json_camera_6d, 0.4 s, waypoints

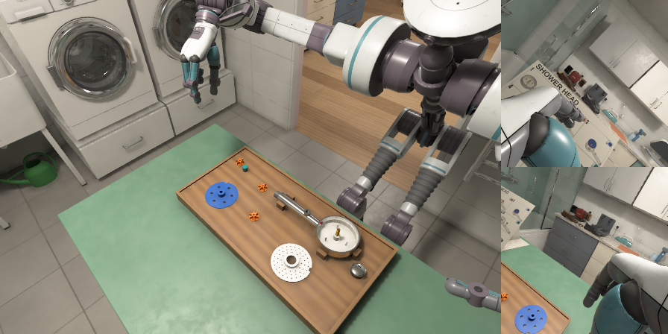R -121 -199 801, 6 85 52, -53 47 -71, 29, tips 21 23 153, 22 92 155, 8 54 93. L 271 215 367, -94 -2 35, 29 -64 71, 119, tips 21 13 152, 30 -130 154, 6 -130 154. Camera 701, -5 -70 -71
{"right": {"position": [-0.121, -0.199, 0.801], "rotation": [0.848, 0.228, -0.479, -0.526, 0.471, -0.708], "gripper": 0.029, "thumb": [0.021, 0.023, 0.153], "index": [0.022, 0.092, 0.155], "middle": [0.008, 0.054, 0.093]}, "left": {"position": [0.271, 0.215, 0.367], "rotation": [-0.210, -0.765, -0.609, 0.285, -0.643, 0.710], "gripper": 0.119, "thumb": [0.021, 0.013, 0.152], "index": [0.030, -0.130, 0.154], "middle": [0.006, -0.130, 0.154]}}

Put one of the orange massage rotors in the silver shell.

{"right": {"position": [-0.080, -0.064, 0.759], "rotation": [0.992, 0.044, -0.115, -0.115, 0.665, -0.738], "gripper": 0.029, "thumb": [0.022, 0.024, 0.153], "index": [0.022, 0.092, 0.155], "middle": [0.008, 0.054, 0.093]}, "left": {"position": [0.271, 0.215, 0.367], "rotation": [-0.209, -0.766, -0.609, 0.286, -0.643, 0.711], "gripper": 0.119, "thumb": [0.021, 0.013, 0.152], "index": [0.030, -0.130, 0.154], "middle": [0.006, -0.130, 0.154]}}
